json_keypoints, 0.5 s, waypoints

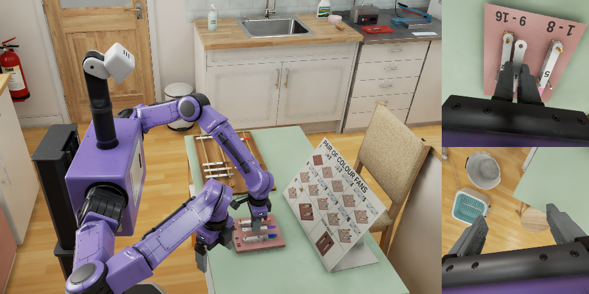R 383 -317 1052, 0 0 -100, 68 74 0, 94. L 533 -30 867, -1 0 -100, -14 99 1, 13. Base. Camera 372 -1056 1910, 3 83 -56, 100 -3 1
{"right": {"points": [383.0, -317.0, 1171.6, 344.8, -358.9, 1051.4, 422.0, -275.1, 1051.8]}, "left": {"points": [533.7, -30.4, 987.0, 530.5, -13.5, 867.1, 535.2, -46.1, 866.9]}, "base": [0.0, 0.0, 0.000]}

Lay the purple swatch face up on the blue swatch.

{"right": {"points": [382.6, -316.6, 1171.9, 344.3, -358.5, 1051.8, 421.6, -274.7, 1052.1]}, "left": {"points": [535.8, -46.6, 984.6, 533.9, -36.5, 864.6, 536.9, -56.2, 864.6]}, "base": [0.1, -0.1, 0.000]}
